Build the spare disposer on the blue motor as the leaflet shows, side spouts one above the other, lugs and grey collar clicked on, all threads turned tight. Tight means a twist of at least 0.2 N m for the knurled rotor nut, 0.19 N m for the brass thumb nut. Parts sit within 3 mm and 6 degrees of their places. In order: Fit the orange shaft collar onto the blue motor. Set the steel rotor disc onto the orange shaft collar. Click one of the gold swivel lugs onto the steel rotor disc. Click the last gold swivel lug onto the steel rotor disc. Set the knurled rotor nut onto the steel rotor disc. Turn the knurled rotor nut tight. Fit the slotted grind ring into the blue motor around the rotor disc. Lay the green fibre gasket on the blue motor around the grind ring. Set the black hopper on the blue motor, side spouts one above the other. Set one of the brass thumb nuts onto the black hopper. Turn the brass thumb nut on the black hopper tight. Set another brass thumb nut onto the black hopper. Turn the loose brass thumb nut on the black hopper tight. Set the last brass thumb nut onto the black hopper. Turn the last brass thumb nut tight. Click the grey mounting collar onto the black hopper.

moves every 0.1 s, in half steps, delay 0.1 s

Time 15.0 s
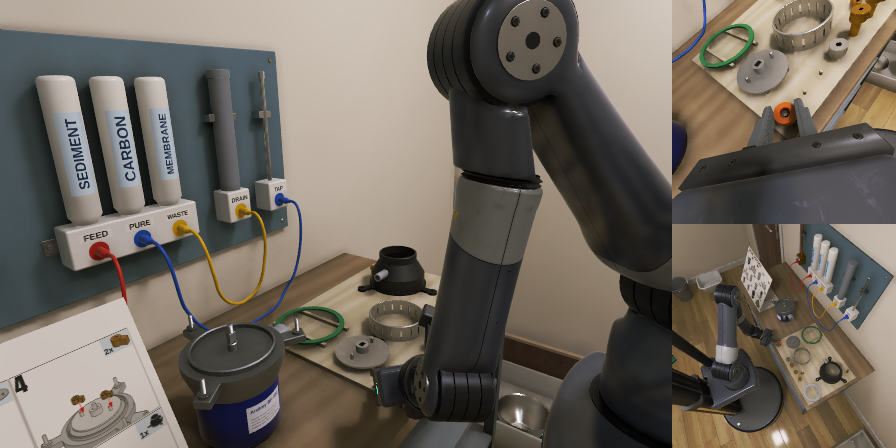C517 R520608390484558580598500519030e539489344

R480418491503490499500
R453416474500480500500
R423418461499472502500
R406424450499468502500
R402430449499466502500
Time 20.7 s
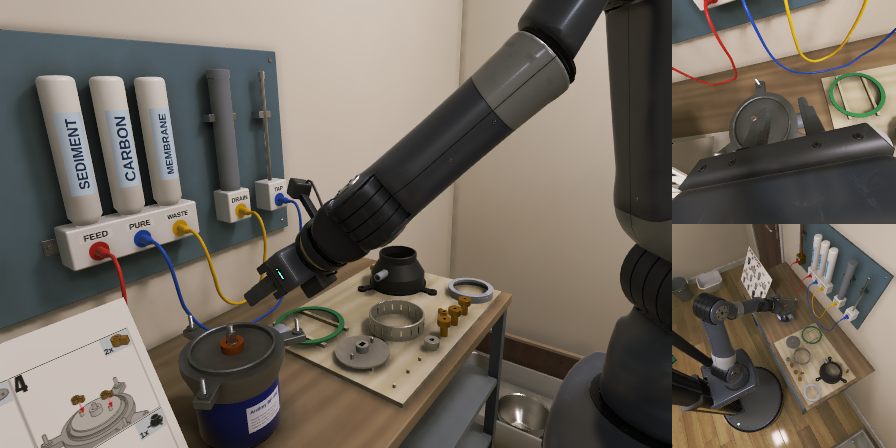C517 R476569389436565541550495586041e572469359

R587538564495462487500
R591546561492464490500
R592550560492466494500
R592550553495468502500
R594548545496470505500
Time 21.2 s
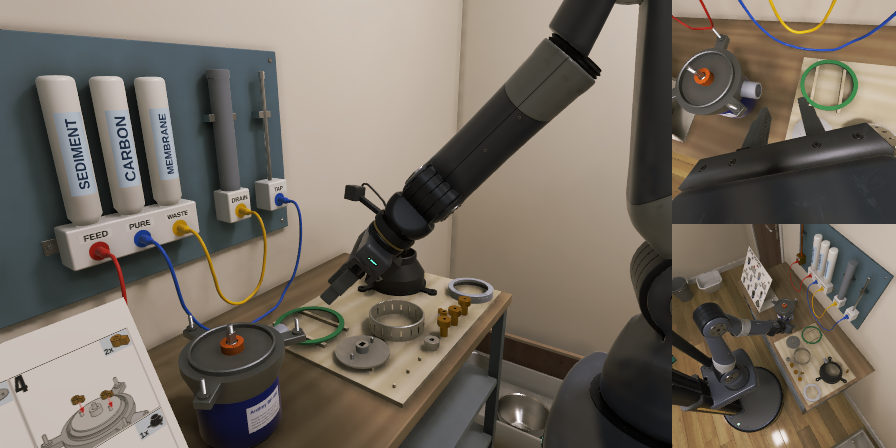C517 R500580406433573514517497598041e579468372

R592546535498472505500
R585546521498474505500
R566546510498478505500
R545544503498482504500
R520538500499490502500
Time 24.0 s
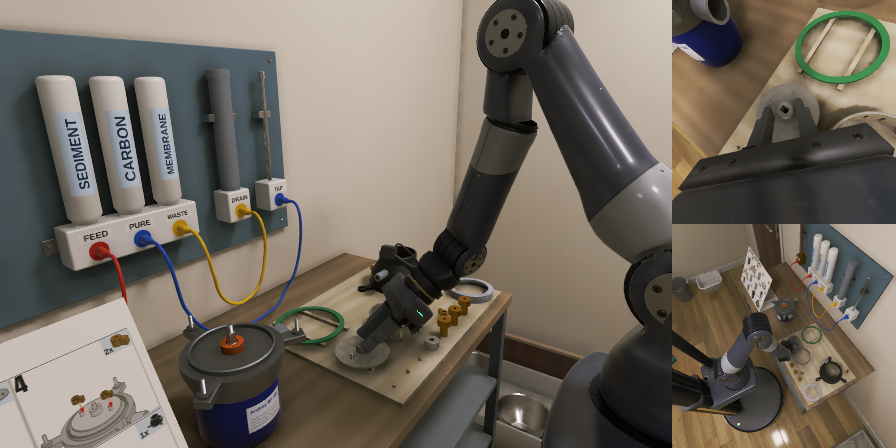C517 R508607410427568493491500600031e562485399

R498504499
hold
hold
hold
R500500500500498500468
hold
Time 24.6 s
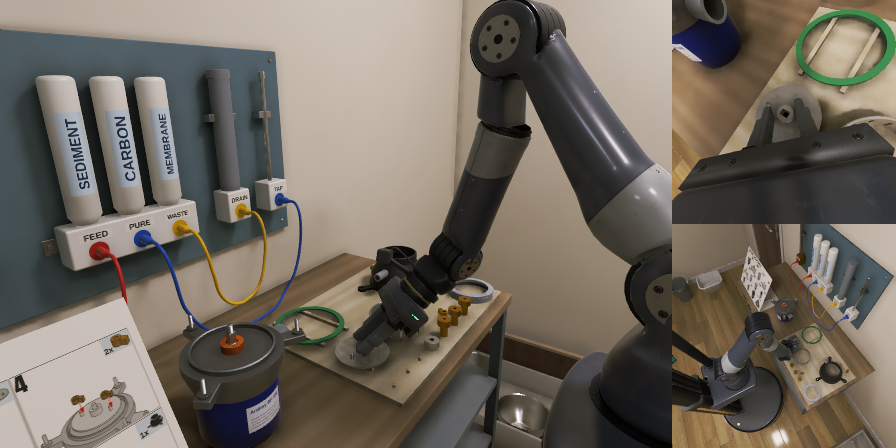C517 R507608410427568493491500600031e562486399

hold
R503498499
hold
hold
hold
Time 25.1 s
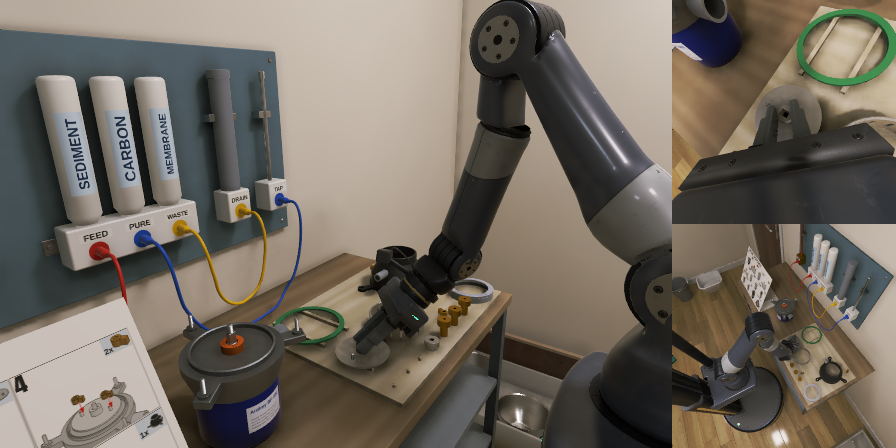C517 R507608410427568493490500599020e562486400

hold
R502480501
R500458500
R500434496
R495418491498500499500
R483400479499498502500
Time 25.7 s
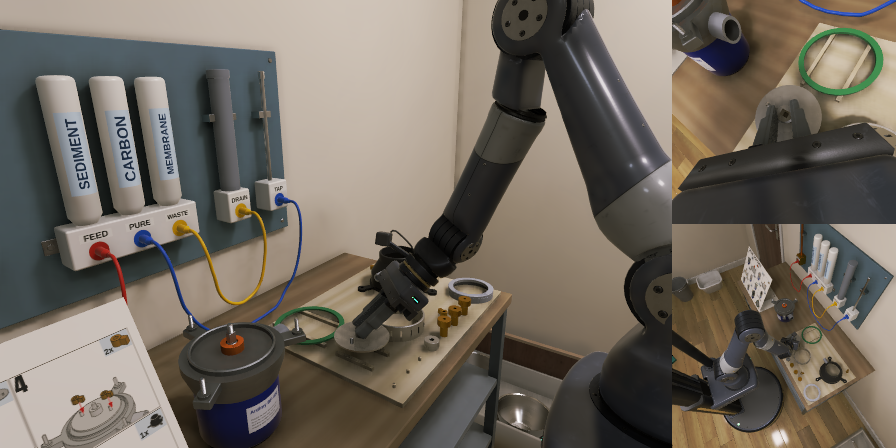C517 R507598409428569493490500599020e567480393

R469394466503496503500
R456404447503494503500
R443420432499492502500
R433434421497492501500
R432446418497494501500
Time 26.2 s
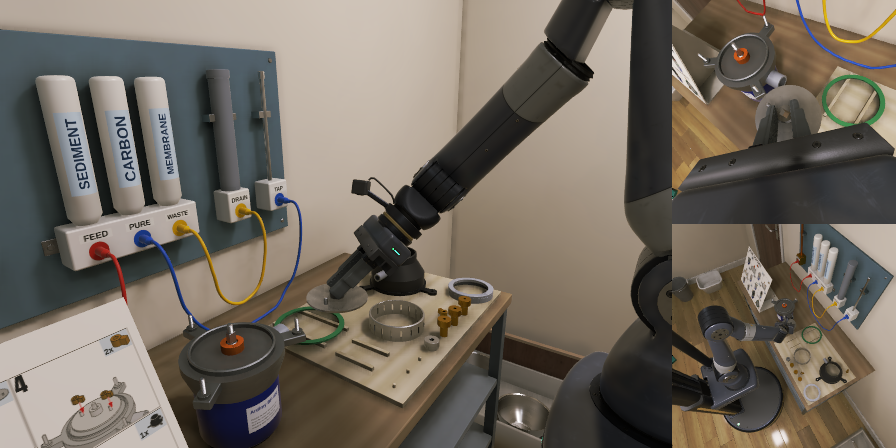C517 R493572394428568489484500599020e580468369

R434452424498498504500
R442460434498502504500
R452480452498504499500
R460498468499504497500
R469510481
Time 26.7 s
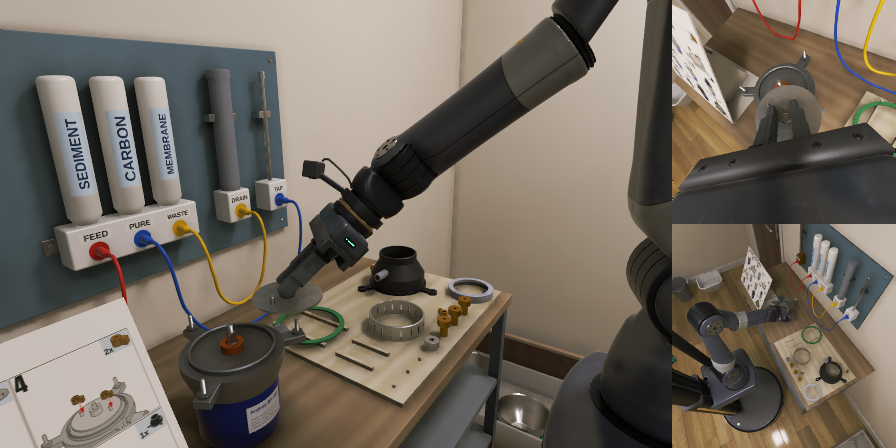C517 R477565378428568489485500599020e578467363

R482514492
R489510499
R496506500
R500502500
hold
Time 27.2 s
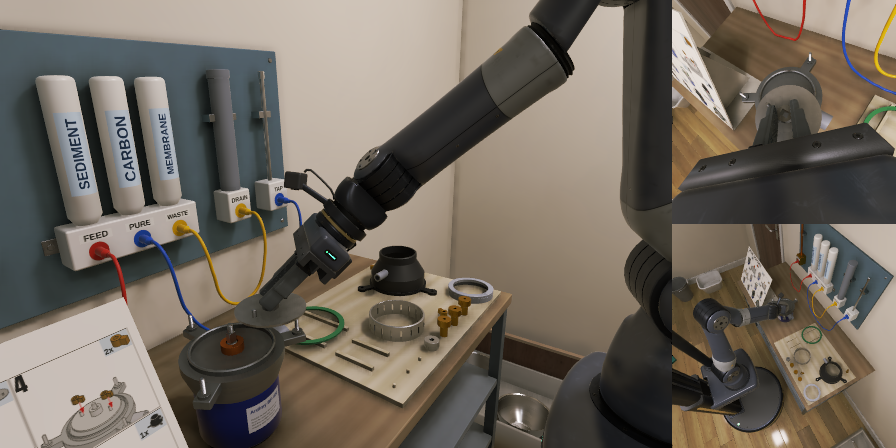C517 R474567377428568489485501599020e574468364

hold
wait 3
R487498499500502500500
R473500496
R461500493502504501500
R454498494502506501500
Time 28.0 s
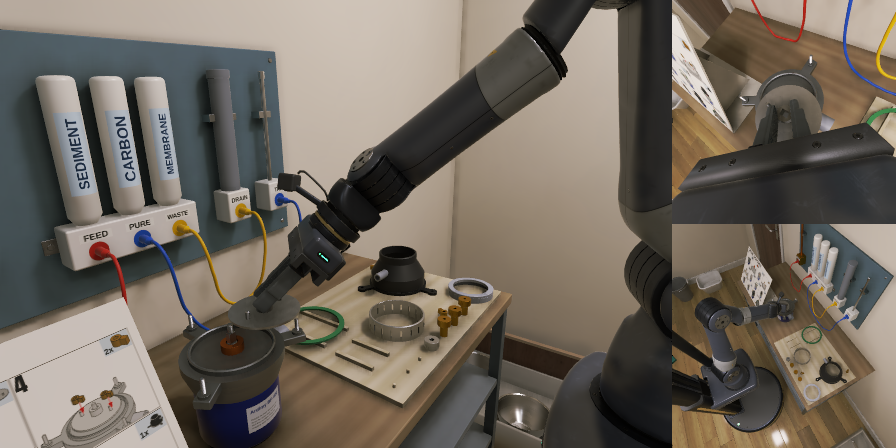C517 R471568376428569490486501599020e571469364

R455500493500506500500
R460502495
R477506498500502500500
R493512501
R502510501
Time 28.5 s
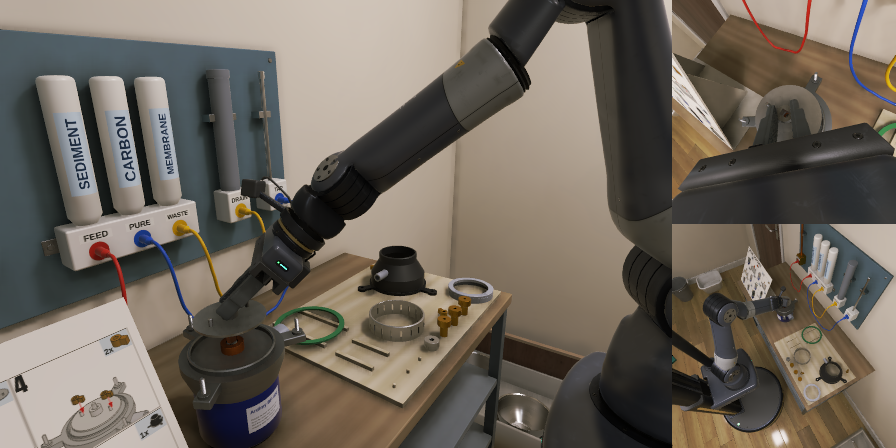C517 R460570375428569493490500600020e563473364

R503508499
R503510499
R504512502
R504510502
R502506501
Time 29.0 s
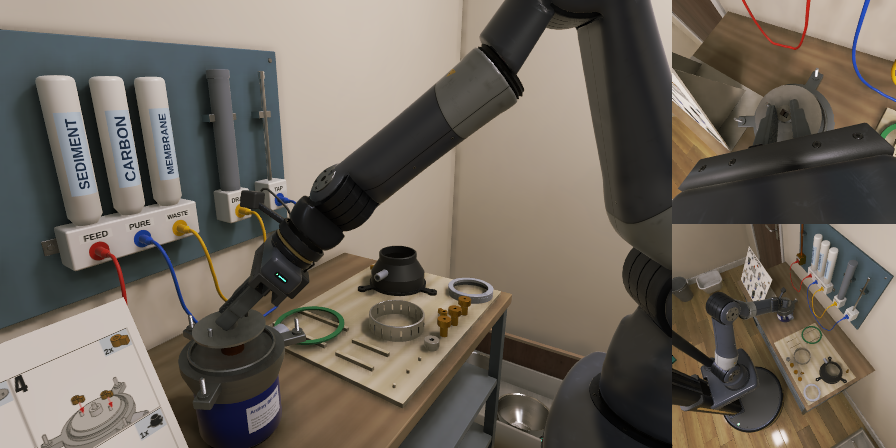C517 R460573375428569493490500600020e561474364

hold
hold
hold
R502500501
R502504501
R504506502
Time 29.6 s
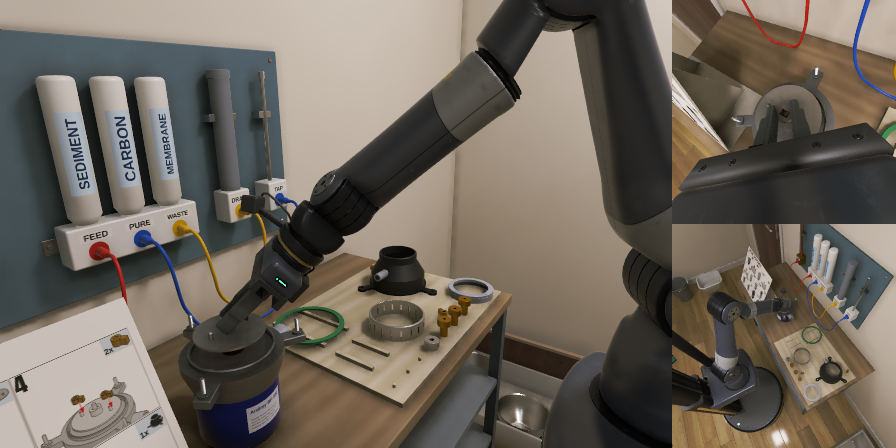C517 R460575375428569493490500600020e560474365

R504506500
R503506499
R502506501
R502506501
R502508501
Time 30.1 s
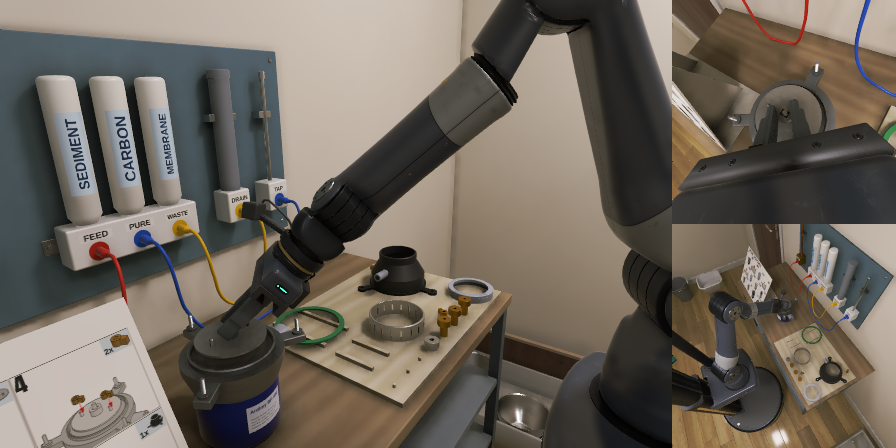C517 R460577375428569493490500600020e558475365

R503508499
R503506499
R503504499
hold
hold
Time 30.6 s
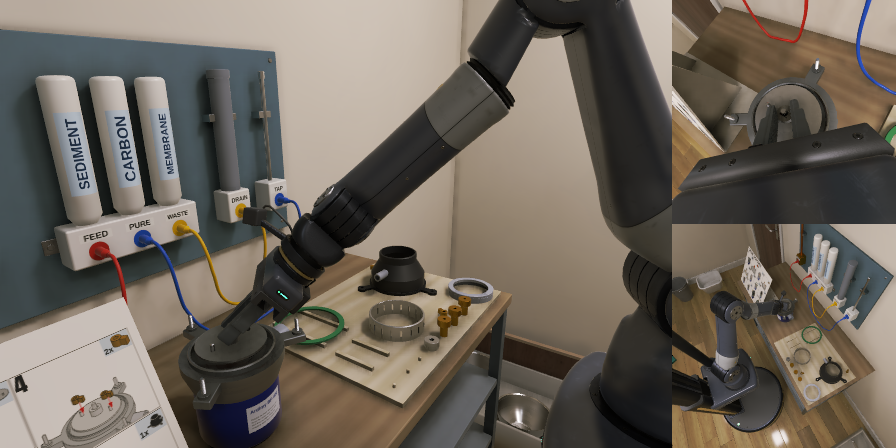C517 R460578375427569493491500600020e557475365

R502502501500500500511
R502500501
R502498501
hold
hold
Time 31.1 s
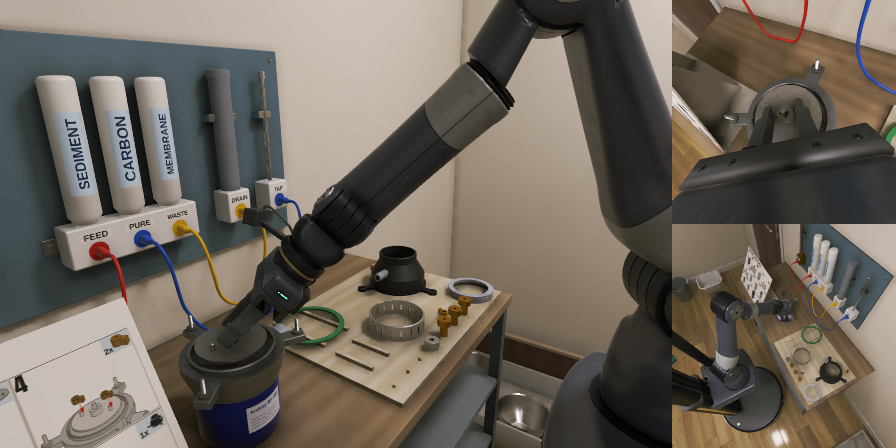C517 R460578375428569493491500600031e557475365

hold
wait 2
R502480501
R504458506497502501500
R512444523487508505500
R522448548474514508500
